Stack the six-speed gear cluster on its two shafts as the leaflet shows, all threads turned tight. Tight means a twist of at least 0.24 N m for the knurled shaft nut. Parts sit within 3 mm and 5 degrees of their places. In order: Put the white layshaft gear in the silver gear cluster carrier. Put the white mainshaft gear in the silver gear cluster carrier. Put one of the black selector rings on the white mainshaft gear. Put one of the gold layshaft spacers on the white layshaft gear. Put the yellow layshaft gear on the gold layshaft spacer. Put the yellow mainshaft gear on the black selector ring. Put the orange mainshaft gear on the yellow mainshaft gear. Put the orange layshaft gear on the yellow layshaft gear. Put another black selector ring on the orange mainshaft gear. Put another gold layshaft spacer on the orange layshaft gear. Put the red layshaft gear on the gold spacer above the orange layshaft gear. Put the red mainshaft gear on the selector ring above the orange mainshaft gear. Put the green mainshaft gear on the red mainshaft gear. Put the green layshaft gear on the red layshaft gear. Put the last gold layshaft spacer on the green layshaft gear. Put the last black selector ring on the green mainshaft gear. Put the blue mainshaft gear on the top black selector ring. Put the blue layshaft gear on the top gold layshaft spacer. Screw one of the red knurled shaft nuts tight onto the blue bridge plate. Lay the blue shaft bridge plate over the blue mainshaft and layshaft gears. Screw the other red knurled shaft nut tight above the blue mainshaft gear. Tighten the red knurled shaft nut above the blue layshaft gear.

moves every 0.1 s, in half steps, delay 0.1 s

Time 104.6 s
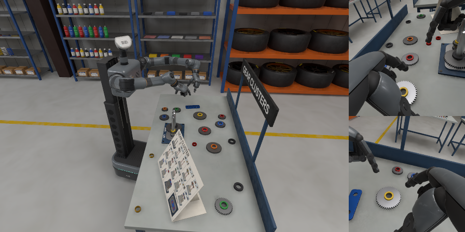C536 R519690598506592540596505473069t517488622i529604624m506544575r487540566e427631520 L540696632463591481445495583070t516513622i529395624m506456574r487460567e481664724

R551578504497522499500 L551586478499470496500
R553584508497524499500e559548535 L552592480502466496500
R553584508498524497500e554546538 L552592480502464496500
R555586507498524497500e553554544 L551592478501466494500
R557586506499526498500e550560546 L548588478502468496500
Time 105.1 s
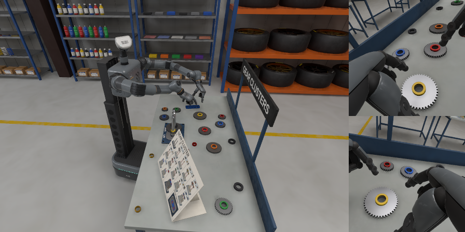C536 R533713599514592536589504454069t517488622i529604624m506544575r487540566e442643528 L554720627472592472422495563070t516513622i529395624m506456574r487460567e483673718

R555584507499524498500e545558554 L546582479501470497500
R549578506497522499500 L537566483501478497500e507530467
R547570505497520499500 L526548488501488497500
R537552504498514497500 L516518494
R524542503499508498500 L502510499
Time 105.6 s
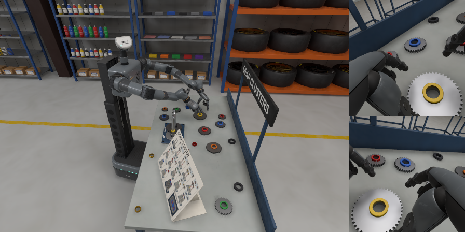C536 R548734600521593531577504437069t517488622i529604624m506544575r487540566e454657542 L565738622479592468412496547070t516513622i529395624m506456575r487460567e485680708

R513520501
hold
hold
hold
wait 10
R502514496 L502512499
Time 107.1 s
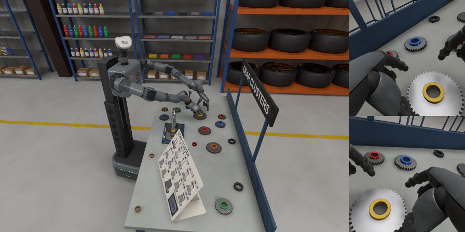C536 R550738601522593530576503435069t517488622i529604624m506544575r487540566e456662547 L565738622480593468412497547070t516513622i529395624m506456575r487460567e485681708

R504528495 L505528497
R504538495 L506540494
R504540495 L506542494
R502538499 L503538498
R500532500e503516512 L500534500
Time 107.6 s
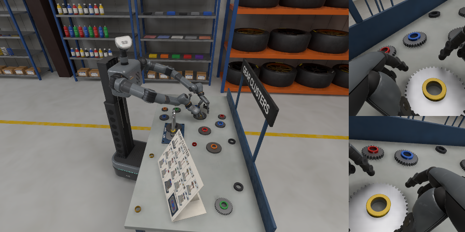C536 R551746599522593530576503435069t517488622i529604624m506544575r487540566e456667548 L566746621479593468412497547070t516513622i529395624m506456575r487460567e485684704

R500526500 L498526501
R498516501 L497518499
R499508498 L500510500
hold
hold
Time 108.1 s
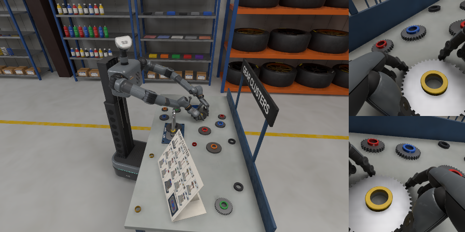C536 R551752600522593530576503435070t517488622i529604624m506544575r487540566e456670550 L566752621480593468412497547071t517513622i529395624m506456575r487460567e485687702

Lt501499500
Li500501500
R500502500
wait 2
Li500502501
Ri500499500 Li500504501
Ri500497501 Lt499499500i499506502
Rt499500499i500496501 Li499507502
Ri499494501 Lt499499500i499508502
Ri499494502 Lt500499500i499508502
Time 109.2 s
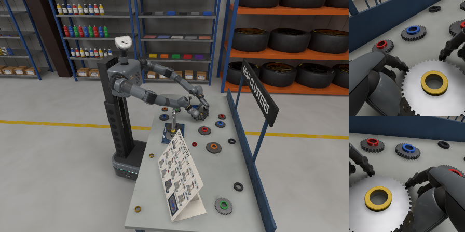C536 R551752599522593530576503435069t517488622i529604624m506544575r487540566e456670550 L566752621480593468412497547069t517512622i529397624m506456575r487460567e485687702

Rt499510503i499490503 Lt500490503i499510502
R502504503t500512503i499492502 L496506498t500490502i499508501
R504504507t500519504i499486502m500500497r500500498 L494506494i500505500
R506506508t501523502i499482501r500500497 L494508492t500494501i500502500
R507508510t501522502i499483501m500500497 L494508487t500488502i499509502m500500498r500500498
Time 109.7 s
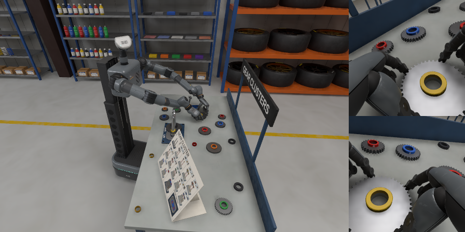C536 R551751600522593530576503435058t516495624i528595626m506544575r487540566e456670551 L565751620480593468412497547059t517506623i528403625m506456575r487460567e485687702

R509508513t502521501m500500497r500500497 L493508486t501481502i499517502m500500497r500500497
R510510515m500500497r500500497 L492510484t503479502i499519502m500500497
R511510517t505521502m500500497 L491510482i499519502m500500497r500500497
R512510518t504521502m500500497r500500497 L488510479498502501500t504479502m500500497r500500497
Lt505480502m500500497
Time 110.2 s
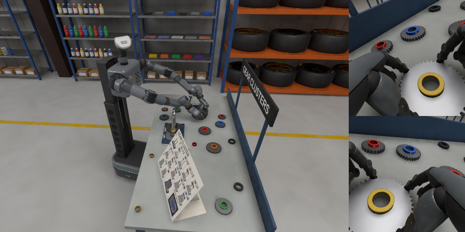C536 R552751601522593530575504434056t513496623i528593626m506544569r487540561e457671552 L565751620480593469411496546058t514504623i528403625m506456571r487460563e485687701

R509510518m500500497r500501497 Lt504480502m500500497r500500497
R509510518
Rm500500497 Lm500500497r500499497
Rr500501499
hold
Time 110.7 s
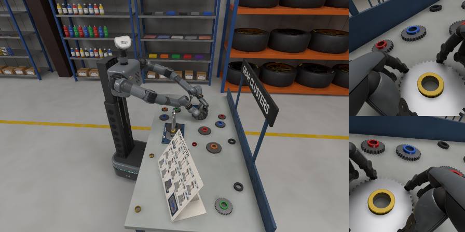C536 R552751601522593529574504433056t511496623i528593626m506544565r487541558e457671553 L565751620481593469411496545057t513503623i528403625m506456566r487459559e485687701

R509506518 L489508481m500499498r500499498
R509496518 L489496481
R506480520 L488480482
R502458528e503474498 L483460489
R492438539e506464498 L474440501496508498500
R477424552502500496500e508460502 L463428513497512499500
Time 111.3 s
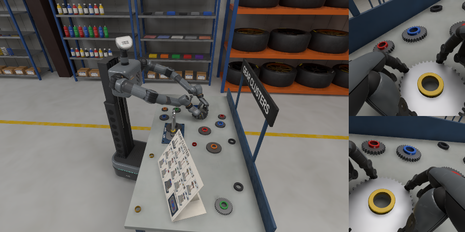C536 R553748602521593529574504433055t510498623i528594626m506544564r487542557e457668552 L565748620480593469410495544056t512501624i528402625m506455564r487458556e485686705

R470418563502506496500 L458422520496516501500
R467416570502510496500 L458420528496520501500
R463418575502512499500 L454422533497524502500e486456555
R463418578502512499500 L453422534497524502500e482454553
R461416579501510497500 L451420535496524501500
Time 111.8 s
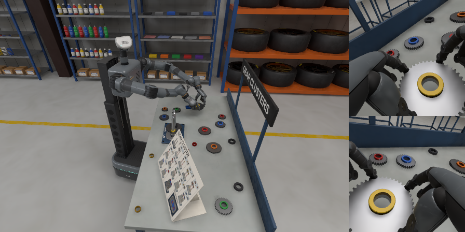C536 R544730614524593527567503426054t510498623i528594626m506544564r487542557e459659553 L558730631478593471415496553056t511501624i528402625m506455564r486458556e481676720

R460416577502510496500 L448422537496524501500
R460418577502512496500 L448424537498524501500
R463418578502512499500e512460554 L449426536499524503500
R463420575502512499500e509458554 L451426538497522502500
R465420574502510496500e507464553 L449428536497522502500
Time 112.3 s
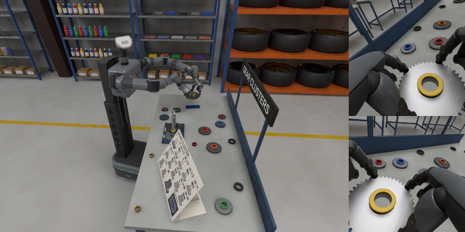C536 R532711631528593522555503417054t509499623i528595626m506544564r487542557e462651563 L548711646474593475424497565056t511501624i528402625m506455564r486458556e474665733

R467424570502510496500 L450432533499522503500
R471432560502508496500 L453440527499520503500
R477444552501504497500 L458448520497518502500
R484452542501502497500 L464458514
R491462533 L469470508499510503500
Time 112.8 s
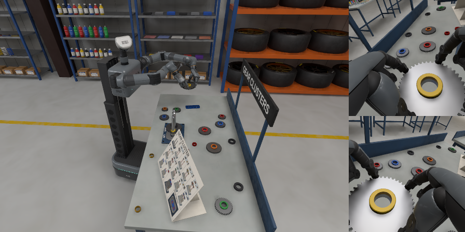C536 R522695646531593518545503411054t509499624i528595626m506544564r487542557e463644576 L540694659471593478433497574056t510501623i528402625m506455564r487458556e466656741

R499476520 L474482498
hold
hold
hold
B501500498
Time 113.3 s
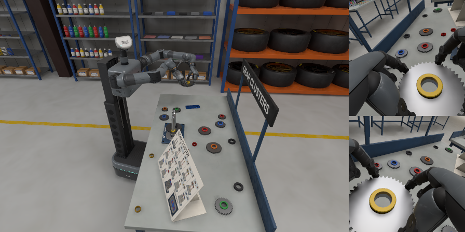C536 R520691650531593518543503410054t509499624i528596626m506544564r487542557e463643579 L538691662471593478434497575057t510501623i528402625m506455564r486458556e464654742

B507500489
B516500472
R513490501 L489498481 B526499453
R518494495503496498500 L494502473 B534498439
R516494492 B538498434
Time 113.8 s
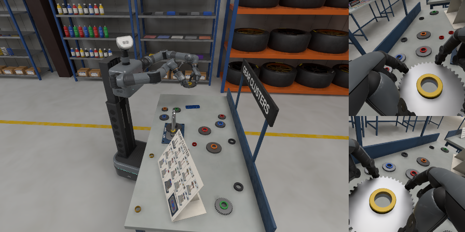C536 R525691639532593515537502407054t509499624i528596626m506544564r487542557e465643572 L544690650470593480440497580057t509502623i528402625m506455564r487458556e478654734

B537498437
B533498444
B526499456
B516499475
R504486514 L477492501 B504499490
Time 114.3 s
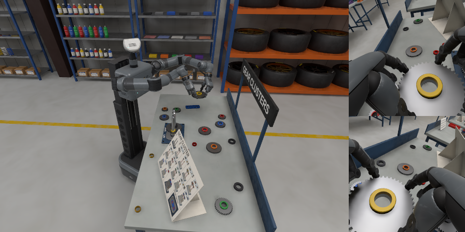C536 R541692598534594509515503401054t509500624i528596626m506544564r487542557e465643548 L562691604465593488459496591057t509501623i528402625m506455564r487458556e515654704

B490500490
B475500477
B461501458
R497484502 L467490491 B451502444
R498486497 L468490488 B445503436
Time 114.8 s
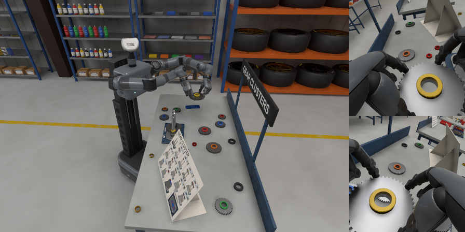C536 R532692594534594505507503400054t510500624i528596626m506544564r487542557e452643549 L554692598464593491467496594057t509501623i528402625m506455564r486458556e514654700

B444503436
B446503440
B453502449
R515490504 B464501462
B477501476
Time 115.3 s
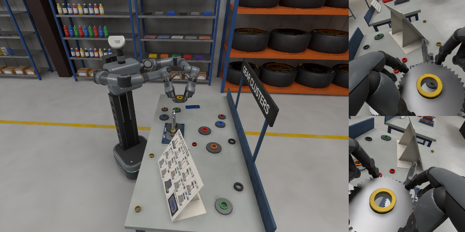C536 R497691585536593497484503401054t509499624i528596626m506544564r487542557e411643559 L519690584464593499489497599057t509501623i528402625m506455564r487458556e505654693

R517494496
R519496497 L487502494
L488502496
hold
hold
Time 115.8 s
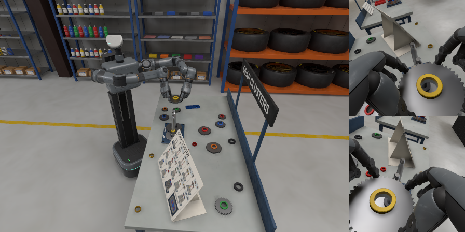C536 R492692584535594496480503402054t509500624i528596626m506544564r487542557e403643563 L514691583463593501493496600057t509501623i528402625m506455564r486458556e503654692

hold
hold
hold
hold
hold
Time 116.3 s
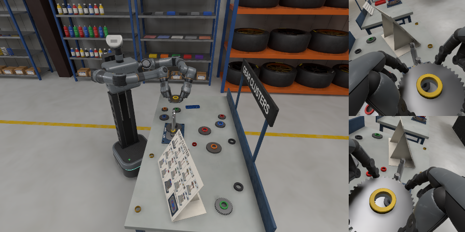C536 R491691585535593496480503402054t509500624i528596626m506544564r487542557e403643563 L513691583464593501493497600057t509501623i528402625m506455564r486458556e503654692

R506488487 L476496485
R503488469 L473494467
R504490452 L473496448
R504490442502496496500 L473498438501506502500
R506490436 L474498436
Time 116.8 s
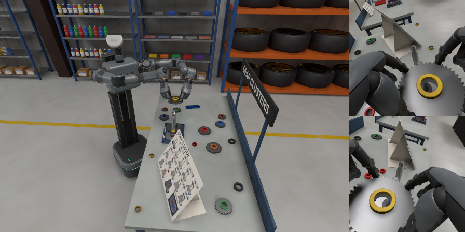C536 R491691579535593496480503402054t509500624i528596626m506544564r487542557e401643560 L513691577463593501493497600057t509501623i528402625m506455564r486458556e505657686

R504488437 L472496437501506502500
R502488441499496496500 L472494440
R502488446e477494479 L471494442501506502500
R506494455499496496500e484494487 L473502453
R507502467 L474508464
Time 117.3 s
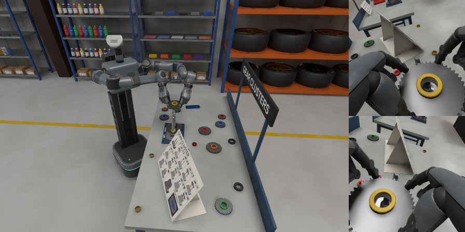C536 R489691562536593497480505402054t509499624i528596626m506544564r487542557e394644553 L511691561463593502493495600057t509501623i528402625m506455564r486458556e506661669

R509510482499496496500 L477518479
R510518493 L477522491
R509520499 L476526497
R510520501 L477526498
R510518501 L477524498
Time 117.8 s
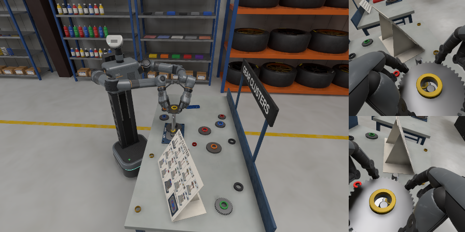C536 R489697557536593498480505402054t509499624i528596626m506544564r487542557e392646551 L511698555463593502493495600057t509501623i528401625m506455564r486458556e506665665

R508514502 L476520499
R508512502 L476518499
R511514502 L477518498
R511516502e505504504 L477522498
R512528499 L479532497
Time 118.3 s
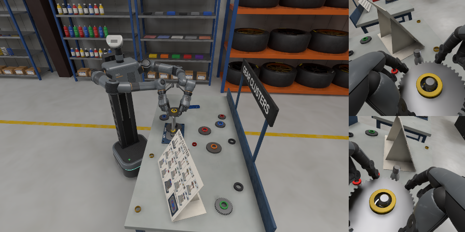C536 R489704557536593498480505402054t509499623i528596626m506544564r487542557e392650550 L510704555463593502493495600057t510502623i528402625m506455564r486458556e505667665

R515536497 L482544495e498512497
R514542500 L479548497
R513550501 L479556497
R512560499 L479566497
R512558499e504528507 L479566497
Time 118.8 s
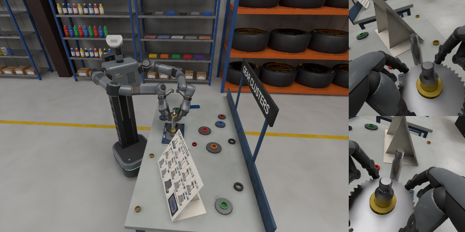C536 R489717557536593498480505402054t508499623i528596626m506544564r487542557e393656551 L510717555463593503493495600057t510502623i528402625m506455564r487458556e504672665

R513554501e509526511 L479562497
R512544499e509522511 L479552497
R512534499 L479542497
R512524499 L479532497
R512512499 L479520497
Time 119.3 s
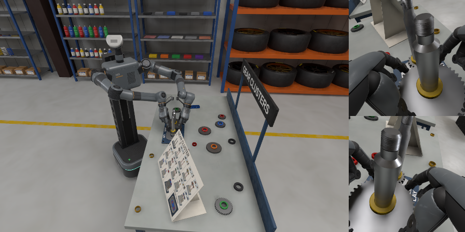C536 R489733557536593498480505402054t508499623i528596626m506544564r487542557e394663553 L510733555463593503493495600057t510502623i528402625m506455564r486458556e503678664

R512500499 L479508497
L479506497
hold
hold
R510498501t504509501i499491501 L483506497t503490502i499510502
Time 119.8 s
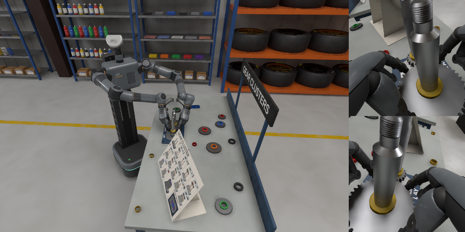C536 R489735557536593498480505402054t509499623i528596626m506544564r487542557e394665553 L510735555464593502494495600057t510502623i528402625m506455564r486458556e502679663

R503498501t500499500i500499500 L488506496t499500500i500501500
R498498501i500501500 L495506496t500501500i500499500
R494498499t500498500i500501500 L501504497t500501500i500498500
R490498499t500498500i500502500 L506500498t501501500i500498500
R487496502t500497500i500502500 L512496499t501501500i500498499
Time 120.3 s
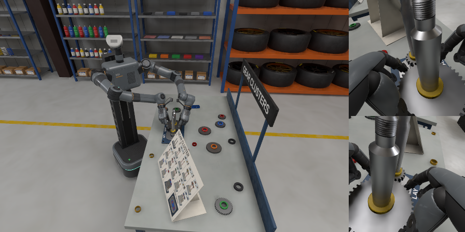C536 R487735557537593498481505402057t509497623i528598625m506544564r487542557e393665552 L510736555462593503496495600062t509505623i529399625m506455564r487458556e502680662

R484484501t504494499i501504499m500499505r500499504 L514484500t501503500m500500501r500500501
R481470501t506494499i500504499m500499507r500498506 L519472499t504505500i500498500m500501505r500501505
R472460502t506495499m500499507r500498506e479470480 L529462497t505504500i500498500m500500506r500502506
R466452499t504497500m500500506r500500505 L536452496t505503500m500500506r500502506
R474444491500496500500r500500504 L528444491500496500500t504501500m500500506r500501505
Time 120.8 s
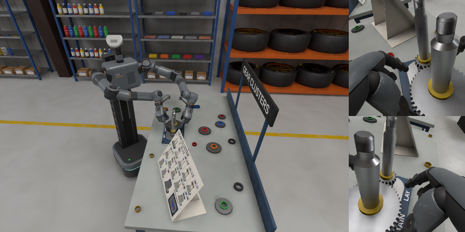C536 R482728557538593498482505402067t514490622i529603624m506543571r487540563e389661548 L516729554462593503496495600068t513510622i529396624m506456569r487459561e502678660

R490438478501490502500t502499500 L519436485500492500500r500500504e506468491
R503428465501484502500m500501501 L513424479500484500500m500500503
R512416453500478500500t501500500e466454482 L505414475500476500500t501500500
R519412449500474500500e466452484 L497410471499474498500m500500501r500500501
R524412446499474498500e472456490 L494410470499474498500
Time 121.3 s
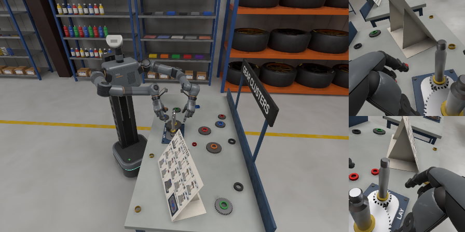C536 R481708549537593503496505400068t517489622i529603624m506544575r487540566e380651542 L520709549462593498481495598068t517511622i529397624m506456574r487460566e504669658

R523418448497476499500 L493418471500476500500
R522428454498480501500 L495426474500478500500
R519444463500486500500 L494442480500486500500
R514458474500492500500 L496458486500492500500
R507476486500496500500 L497478492
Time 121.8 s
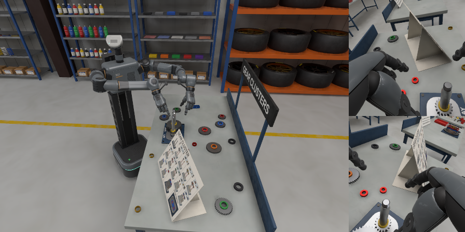C536 R487689537536593509515504401068t517489622i529603624m506544575r487540566e375642541 L519689542464593491463495593068t517511622i529397624m506456575r487460567e504661655

L501492497
hold
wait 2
L498500501
hold
B503500502
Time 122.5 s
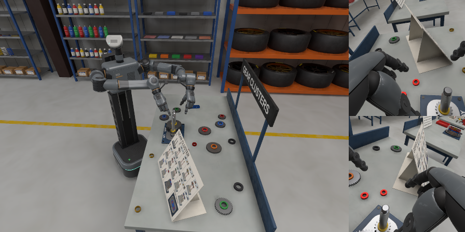C536 R487687535536593510516504401068t517489622i529603624m506544575r487540566e375641541 L518687541464593490463495593068t517511622i529397624m506456575r487460567e504660654

B510500505
B521500509
B531500510
B540500510
B548500514
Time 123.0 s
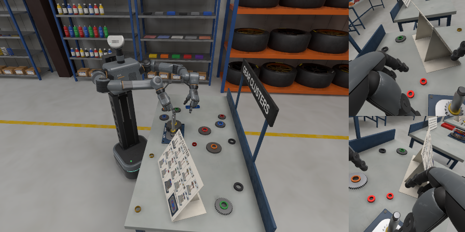C536 R497686535536593511520504402068t517489622i529603624m506544575r487540566e386641535 L528686542465593488458496591068t517511622i529397624m506456575r487460567e509660654

L499502496500500500500 B554500518
B556500521
R502500503 L504502502 B557500523
B556500524
B552500523
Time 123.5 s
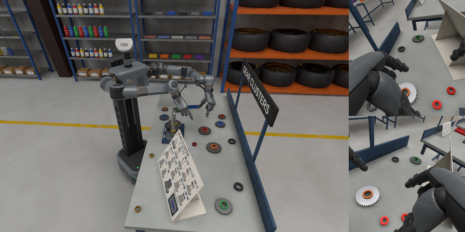C536 R527687522534593514528504404068t517489622i529603624m506544575r487540566e415641513 L557687532466593485451496587068t517511622i529397624m506456575r487460567e528660643

L498498501 B547500521
B540499519
B531499514
R494496502 B521499511
B510499508
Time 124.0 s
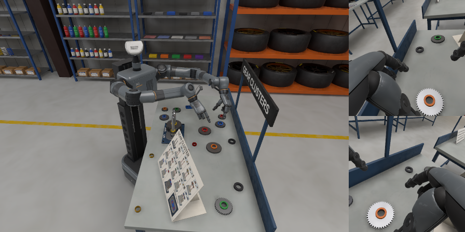C536 R552687515533593517535504407068t517489622i529603624m506544575r487540566e441641498 L582688526466593483445495583068t517511622i529397624m506456575r487460567e544660635

hold
L492494503
hold
hold
hold
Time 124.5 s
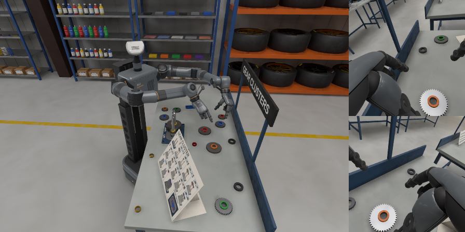C536 R554686515533593517536504407068t517489622i529603624m506544575r487540566e444641496 L583687527467593482443496582068t517511622i529397624m506456575r487460567e546660635

hold
hold
hold
hold
B500500500
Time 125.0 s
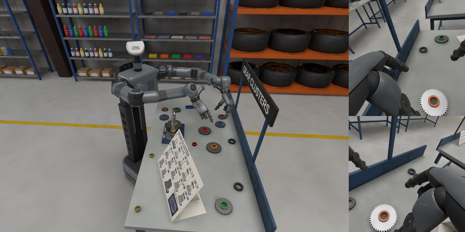C536 R555687515533593517537504407068t517489622i529603624m506544575r487540566e444641496 L584687527467593482443496582068t517511622i529397624m506456575r487460567e546660635

hold
hold
R503520493500498500500t500503501i500498501 L498520497500498500500t500497501i500501500
R506544487500496500500 L497542492500496500500t500493502i500506501m500500499r500500499
R511568481500494500500t500502501 L497566485500494500500t500498501i500502501m500500501r500499500
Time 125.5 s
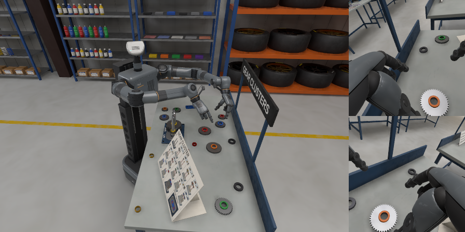C536 R555688514533593517537504407068t517489623i529603624m506544575r487540566e444642496 L584689527467593482443496582068t517511622i529397625m506456575r487460567e546661635

R516580473500490500500 L499582481500490500500m500500501r500500501
R519592471500488500500e504540499 L498594479500486500500m500500501r500500501
R519596471499486498500e504544499 L497598481499486498500
R516598470499486498500e507552503 L497598481499486498500
R516598470499486498500e507552507 L497596481500486500500
